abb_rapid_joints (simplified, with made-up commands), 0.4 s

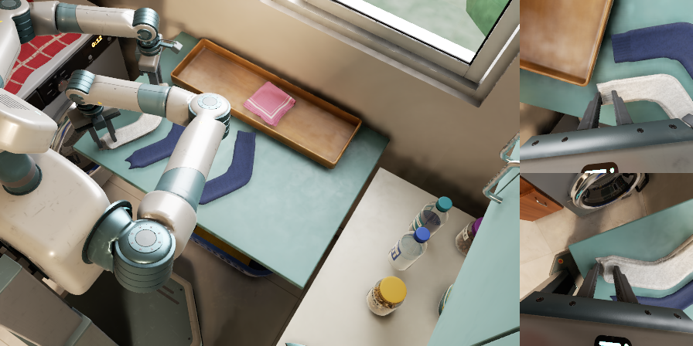R joints 73 -13 -97 98 -108 91 -130, 374 211 879, 1 -1 -100, 88 -47 2, 34. L joints 74 37 -86 95 78 -86 -6, 619 206 883, -3 -2 -100, -89 -45 3, 26. Torso joints 762. Base. Camera -98 -544 2205, 42 21 -88, 53 -85 5
T_ROB_R: MoveAbsJ [72.7,-12.9,-96.7,97.6,-107.7,90.6,-130.2], v10, fine, tool0;
T_ROB_R: g_MoveTo 33.7;
T_ROB_L: MoveAbsJ [73.7,37.5,-85.7,95.2,78.3,-85.6,-5.8], v10, fine, tool0;
T_ROB_L: g_MoveTo 26.4;
Set_torso [762.1];
Set_base [0.0,0.0,0.0];

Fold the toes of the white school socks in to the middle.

T_ROB_R: MoveAbsJ [73.2,-13.5,-96.7,98.1,-107.6,91.4,-129.1], v10, fine, tool0;
T_ROB_R: g_MoveTo 38.7;
T_ROB_L: MoveAbsJ [74.6,37.8,-85.2,95.8,79.1,-86.6,-5.6], v10, fine, tool0;
Set_base [0.2,-0.1,0.0];
